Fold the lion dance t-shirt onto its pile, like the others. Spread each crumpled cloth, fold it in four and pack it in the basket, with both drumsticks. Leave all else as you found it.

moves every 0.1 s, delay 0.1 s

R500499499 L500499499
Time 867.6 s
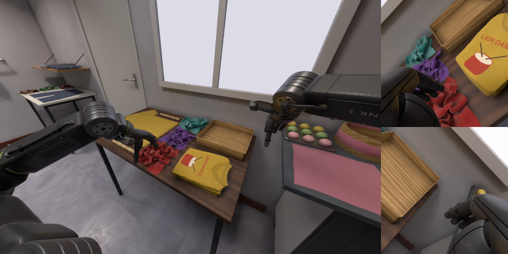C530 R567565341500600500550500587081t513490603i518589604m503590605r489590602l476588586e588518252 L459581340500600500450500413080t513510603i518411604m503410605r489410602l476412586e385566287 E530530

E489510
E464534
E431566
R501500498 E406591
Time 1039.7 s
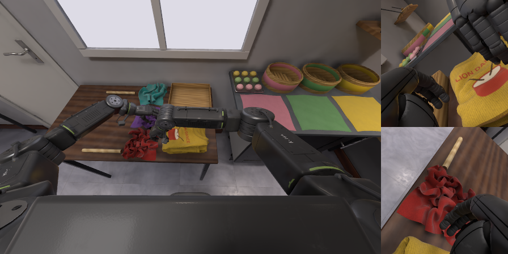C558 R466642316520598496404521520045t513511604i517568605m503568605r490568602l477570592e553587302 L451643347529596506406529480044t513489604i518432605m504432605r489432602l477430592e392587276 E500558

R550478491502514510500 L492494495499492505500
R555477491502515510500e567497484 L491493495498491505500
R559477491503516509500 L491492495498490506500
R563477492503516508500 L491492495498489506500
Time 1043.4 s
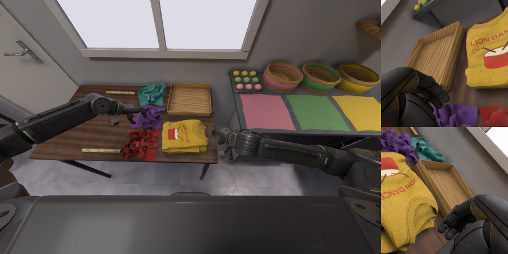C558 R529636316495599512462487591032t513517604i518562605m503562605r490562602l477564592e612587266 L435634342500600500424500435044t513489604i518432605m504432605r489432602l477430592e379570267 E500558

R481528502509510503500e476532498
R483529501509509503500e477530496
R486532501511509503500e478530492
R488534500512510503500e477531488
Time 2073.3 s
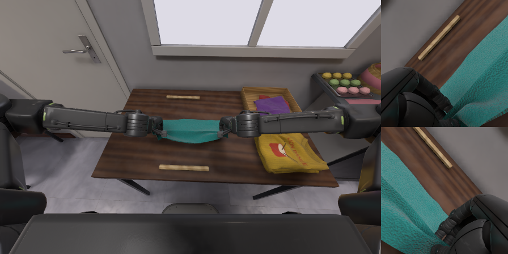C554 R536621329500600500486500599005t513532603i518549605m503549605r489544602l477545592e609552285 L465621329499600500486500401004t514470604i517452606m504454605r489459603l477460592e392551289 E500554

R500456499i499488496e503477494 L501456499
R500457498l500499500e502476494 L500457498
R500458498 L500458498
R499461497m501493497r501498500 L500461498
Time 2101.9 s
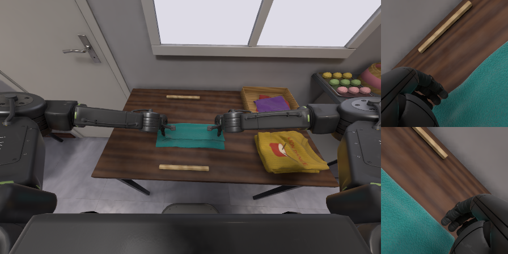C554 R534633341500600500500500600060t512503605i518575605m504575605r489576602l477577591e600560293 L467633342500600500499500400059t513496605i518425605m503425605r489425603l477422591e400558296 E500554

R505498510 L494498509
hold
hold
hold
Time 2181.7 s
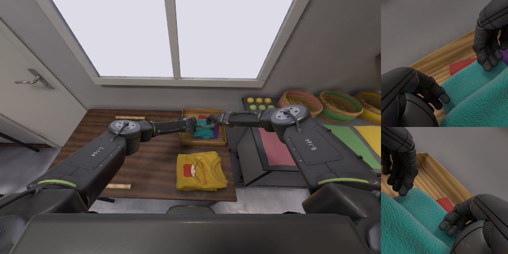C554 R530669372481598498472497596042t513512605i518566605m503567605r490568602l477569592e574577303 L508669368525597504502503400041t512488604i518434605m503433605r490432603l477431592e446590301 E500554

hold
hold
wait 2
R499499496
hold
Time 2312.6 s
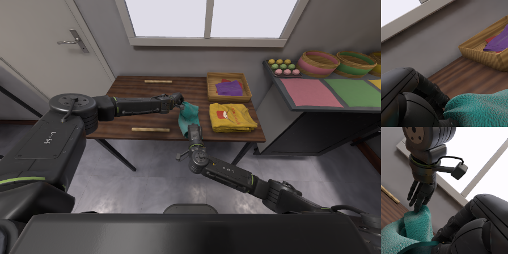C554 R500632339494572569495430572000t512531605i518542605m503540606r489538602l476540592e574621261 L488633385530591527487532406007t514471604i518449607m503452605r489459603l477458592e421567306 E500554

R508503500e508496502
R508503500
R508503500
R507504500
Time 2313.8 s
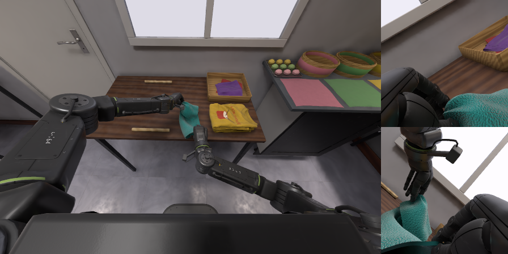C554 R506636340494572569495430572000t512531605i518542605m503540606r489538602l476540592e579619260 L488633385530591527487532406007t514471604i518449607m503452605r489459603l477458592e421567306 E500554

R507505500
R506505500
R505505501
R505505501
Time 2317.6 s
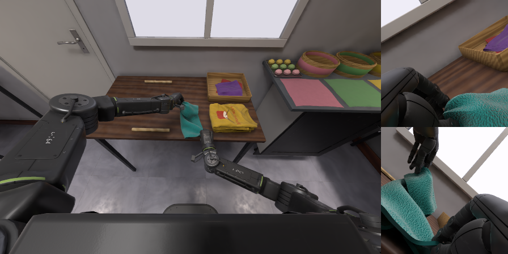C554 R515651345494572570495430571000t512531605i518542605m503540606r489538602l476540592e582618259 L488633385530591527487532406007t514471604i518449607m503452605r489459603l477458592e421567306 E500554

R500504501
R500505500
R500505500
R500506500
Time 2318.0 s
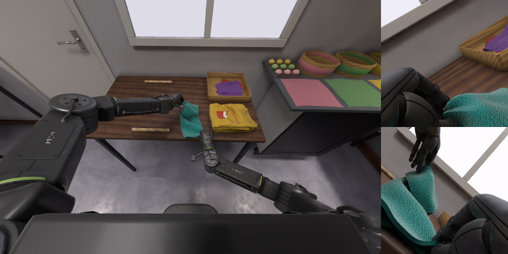C554 R515652345494572570495430571000t512531605i518542605m503540606r489538602l476540592e581618259 L488633385530591527487532406007t514471604i518449607m503452605r489459603l477458592e421567306 E500554

hold
hold
R500499499
hold
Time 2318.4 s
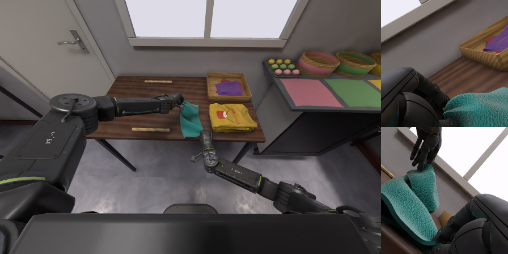C554 R515653346494572570495430571000t512532605i518542605m503540606r489538602l476540592e581619259 L488633385530591527487532406007t514471604i518449607m503452605r489459603l477458592e421567306 E500554

hold
hold
hold
hold
R500500499499500499500
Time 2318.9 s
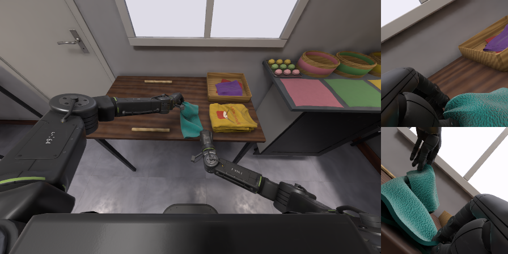C554 R515653345494572570495430572000t512532605i518542605m503540606r489538602l476540592e581619259 L488633385530591527487532406007t514470604i518449607m503452605r489459603l477458592e421567306 E500554

R500500499497500499500 L500499498
R500499498494500499500 L501500496
R501499498492500499500 L501500495
R500499497490500499500 L501500494
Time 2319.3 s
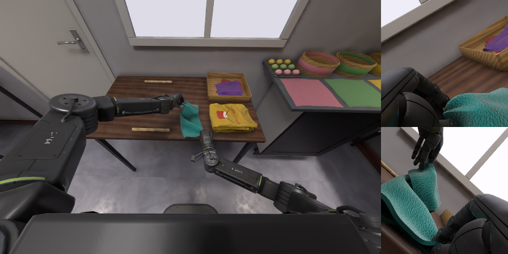C554 R515653345495573568495432573000t512532605i518542605m503540606r489538602l476540592e581619259 L488633385530591527487532406007t514470604i518449607m503452605r489459603l477458592e421567306 E500554

R500499496488499499500 L501500494
R500499496487499499500 L502500493
R500499495486499499500 L502501493
R499500495486500498500 L502501492
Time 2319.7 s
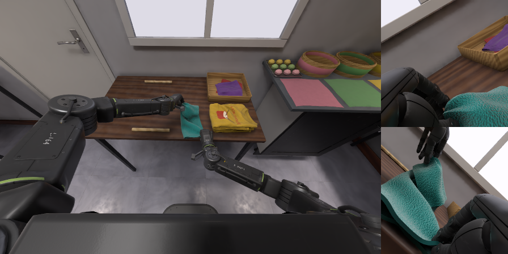C554 R515653344495581559494441580000t512532605i518542605m503540606r489538602l476540592e583617260 L488633383530591527487532406007t514470604i518449607m503452605r489459603l477458592e420568305 E500554

R499500495486500499500 L502501493
R500500496486500499500 L502500493
R500500496487500499500 L502500493
R500500497488500499500 L502500494
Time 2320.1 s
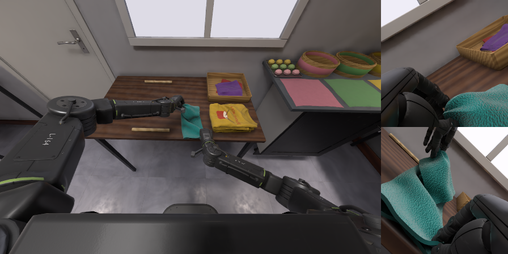C554 R515653343496589545493455589000t512532605i518542605m503540606r489538602l476540592e583616263 L489634381530591527487532406007t514470604i518449607m503452605r489459603l477458592e420569305 E500554

R500500497490500499500 L501500494
R500500497492500499500
hold
L500499498
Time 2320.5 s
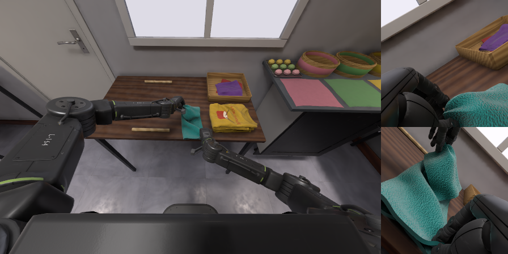C554 R515653342497593536493464593000t512532605i518542605m503540606r489538602l476540592e583615265 L489634379530591527487532406007t514470604i518449607m503452605r489459603l477458592e419569304 E500554

hold
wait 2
Rt499497499
Rt498490500
Rt497484501
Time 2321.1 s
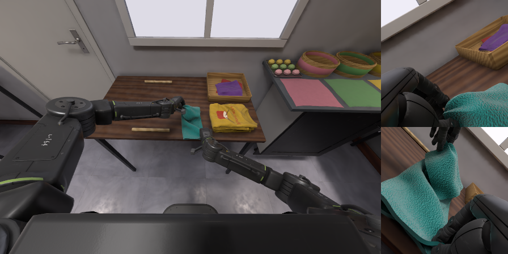C554 R515653341498594534492466594000t511531605i518541605m503540605r489538602l476540592e583615265 L489634379530591527487532406007t514470604i518449607m503452605r489459603l477458592e419569304 E500554

Rt497483501
Rt497483499
Rt498485498
Rt498488498
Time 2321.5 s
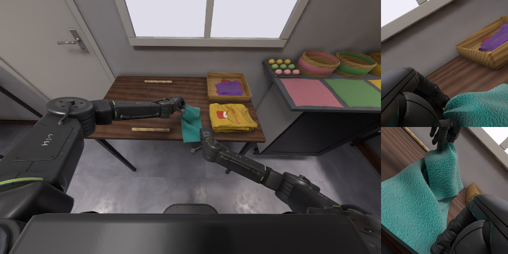C554 R515653341498594534492466594005t508514606i516530601m504533602r489538602l476540592e583615265 L489634379530591527487532406007t514470604i518449607m503452605r489459603l477458592e419569304 E500554

Rt499493499
hold
hold
R500500499501500500500
R500499499504500501500
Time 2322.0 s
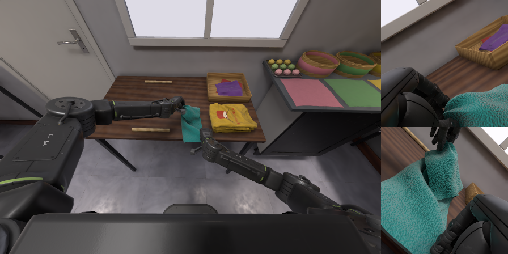C554 R515653341498594534493466594019t506500604i516529600m504533602r489538602l476540592e583615265 L489634379530591527487532406007t514470604i518449607m503452605r489459603l477458592e419569304 E500554

R500499498507500501500
R500498498511500501500e501503493
R500498498513500501500
R500498498515500501500
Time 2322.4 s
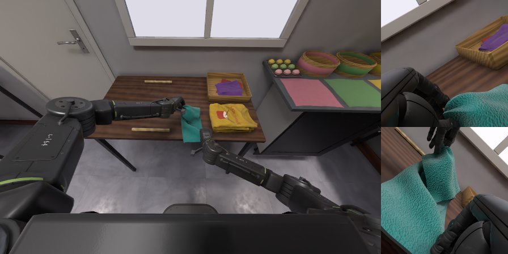C554 R515653341497591541493459591019t506500604i516529600m504533602r489538602l476540592e584615264 L489634379530591527487532406007t514470604i518449607m503452605r489459603l477458592e419569304 E500554

R500498498516500502500
R500499497517500502500
R499498497518500502500
R500499497518500501500
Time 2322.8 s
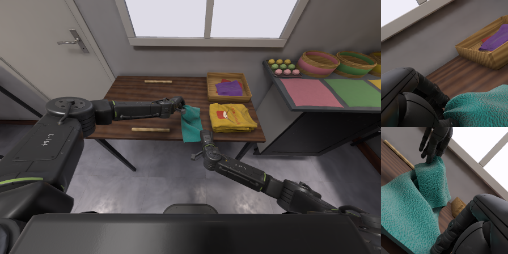C554 R515652341496584553494446584018t506500604i516529600m504533602r489538602l477540592e584617260 L489634379530591527487532406007t514470604i518449607m503452605r489459603l477458592e419569304 E500554

R499499498517500501500
R499500498516500501500
R499500498515500501500e495503497
R499500498513500501500
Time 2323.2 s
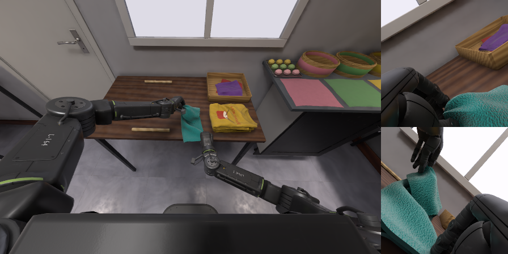C554 R515652342495572569494431572018t506500604i516529600m504533602r489538602l477540592e582619256 L489634379530591527487532406007t514470604i518449607m503452605r489459603l477458592e419569304 E500554

R500500499510500501500
R500499499
hold
hold
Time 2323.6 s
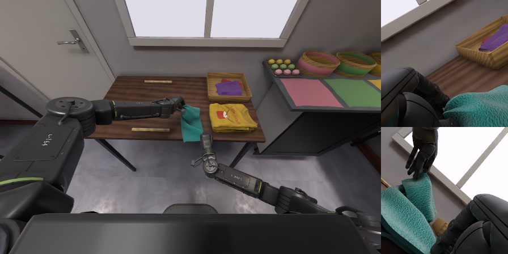C554 R515652342494565576495424565018t506500604i516529600m504533602r489538602l477540592e581620256 L489634379530591527487532406007t514470604i518449607m503452605r489459603l477458592e419569304 E500554

hold
hold
Rt503518501
Rt502516501
Rt501514501
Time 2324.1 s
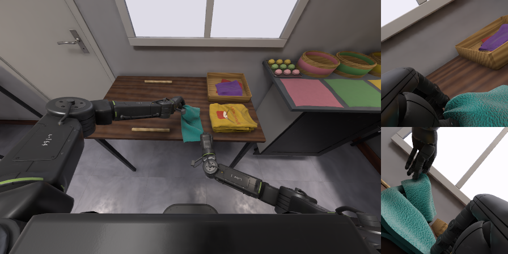C554 R515652342494564576495424564011t508508605i516529600m504533602r489538602l477540592e581620256 L489634379530591527487532406007t514470604i518449607m503452605r489459603l477458592e419569304 E500554

Rt501512501
hold
Rt501510500
hold
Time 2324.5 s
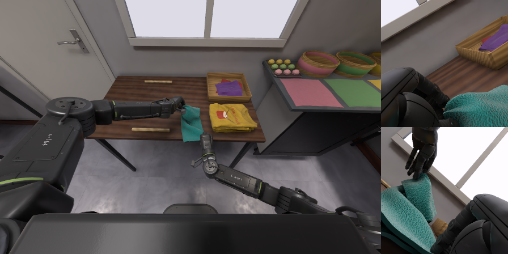C554 R515652341494565576495424564006t508513606i516530600m504533602r489538602l477540592e581620256 L489634379530591527487532406007t514470604i518449607m503452605r489459603l477458592e419569305 E500554

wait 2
R500499500t505523497i501506503m499504503
R500499498t505526495i501505502
R500498498
R500498499t504521496m501500500
R500499499i499498499m501498499
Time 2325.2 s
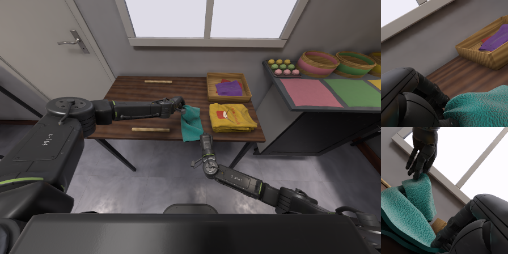C554 R515652341494565576495424565002t510523606i518536603m503538605r489538602l477540592e581620256 L489634380530591527487532406007t514470604i518449607m503452605r489459603l477458592e419569305 E500554

R500498497t503517495i499495498
Rt503518495
Rt503519494i499493497m500496498
Rt503518495
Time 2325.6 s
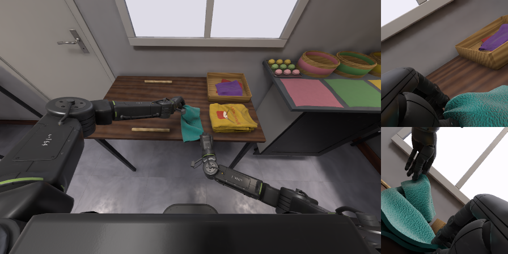C554 R515651340494564576495424564001t510525606i518538604m504539606r489538602l477540592e582620255 L489634379530591527487532406007t514470604i518449607m503452605r489459603l477458592e419569304 E500554

R500500499
hold
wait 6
R500499499499499500500 Lt501482493i499514495m500504498r500498500l499498500
R500499499499498501500 Lt500495498i499503498m500495500r499490501l498491501
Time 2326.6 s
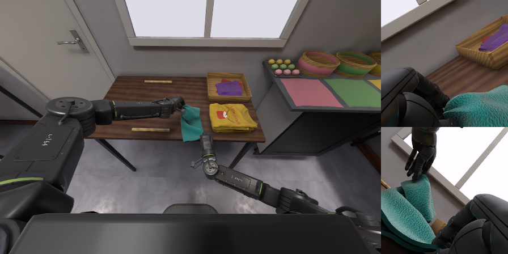C554 R515651340494564576495424564001t510526606i517539604m503539606r489538602l477540592e582620255 L489634379530591527487532406007t514470604i518449607m503452605r489459603l477457592e419569304 E500554

R501498499498497501500 Lt499511500i500490499m500486500r499481501l499481501
R501498499497496501500 L500498499t499517501i499486499r500481500l500479500
R501498499496496501500 L497492497t500518500i500487498m500487500
R501498499495495501500 L493484495t500511500i500492499m500493500r501492499l501492499
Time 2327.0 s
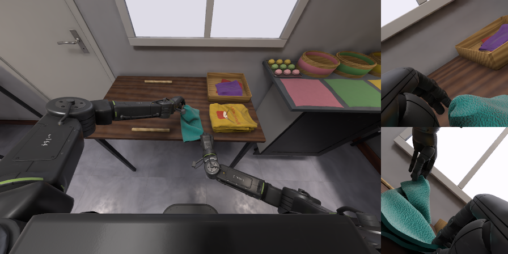C554 R515651340491566575494425566001t510526606i517539604m503539606r489538602l477540592e583619255 L489634379530591527487532406030t513482605i518438606m503439605r489441603l476438593e419569304 E500554

R501498499495495501500 L489480491t500503500i500498500r500495499
R500497499495495501500 L488480487t500499500
R501498499495495502500 L489486481501500500500r500498500e481490493
R501498499495495502500i500494497 L491492475502499500500i500501500
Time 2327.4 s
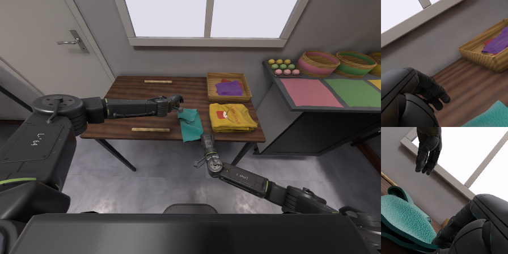C554 R515651340487570570491428569001t510526606i517539604m503539606r489538602l477540592e586618256 L486629377530591528487533406041t513488604i518434606m503434605r489434602l477433592e415566303 E500554

R501498499495495501500 L493499465505498499500
R501498499496495501500 L494502456507497499500
R501498499497496501500 L495504448510497499500e475522479
R500498499497497501500 L496504444512497499500e477523478
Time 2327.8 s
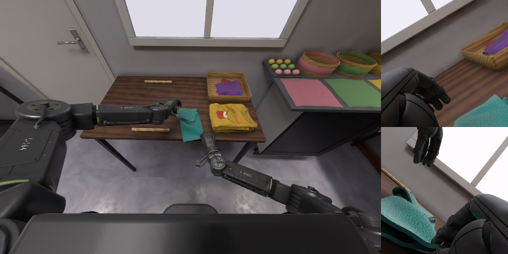C554 R515651340483573566489432572001t511526606i518539604m503539606r489538602l477540592e588616256 L484628369529590532489536408040t513487604i518434606m503434605r489434602l477433592e408567299 E500554

L498505443513497499500e481524479
L500507445513498499500e486526480
L504512446513500500500e493529483
L508518448514501502500e500532486
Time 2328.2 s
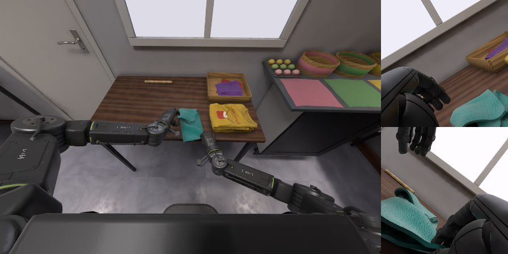C554 R515650340481574564488433574001t511526606i518539604m503539606r489538602l477540592e590615257 L483630351529584545492549413040t513487604i518434606m503434605r489434602l477433592e401574293 E500554

L513525451515502504500e509535490
L516529455514502505500e514541488
L518532463512502504500e517544485
L517533471510502503500e516544482
